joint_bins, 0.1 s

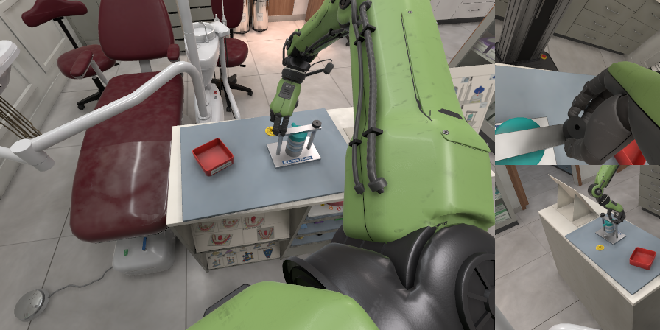R joints -63 143 67 76 27, 476 -385 154, 5 -3 -100, -54 84 -5, 23, tips 13 30 123, 24 69 125, 5 67 125, -10 43 55. Torso joints 685. Base. Camera 113 -38 631, 50 -30 -81, -52 -86 0

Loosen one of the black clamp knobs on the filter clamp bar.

135 123 138 113 151 80 128 126 128 128 129 128 128 129 128 128 128 130 128 128 128 128
